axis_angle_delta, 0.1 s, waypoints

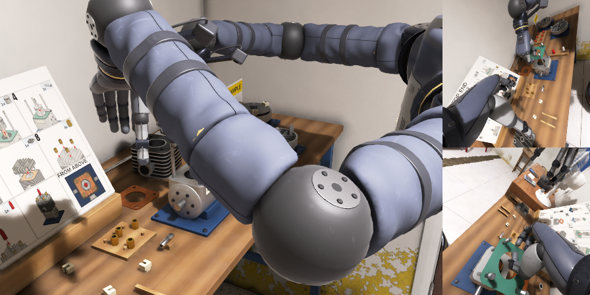R 530 8 975, -2 -1 -100, 21 98 -1, 6, tips 18 31 107, 18 60 108, 6 45 62, -10 44 55, -22 42 50. L 515 245 1092, 0 -1 -100, -52 85 0, 96, tips 15 12 123, 21 -106 124, 4 -106 125, -13 -107 122, -28 -104 102. Base. Camera 225 841 1380, 24 -88 -42, -97 -26 -1

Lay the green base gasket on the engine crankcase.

right position: 0.0 0.0 0.0; rotation: 0.13 0.01 -0.99 0.5; gripper: 0.8; thumb: 0.0 -0.2 0.0; index: 0.0 0.2 0.0; middle: 0.0 -0.1 0.0; ring: 0.0 0.0 0.0; little: 0.0 0.0 0.0
left position: 0.0 0.0 0.0; rotation: 0.06 0.20 0.98 0.9
base: 0.0 0.0 0.0
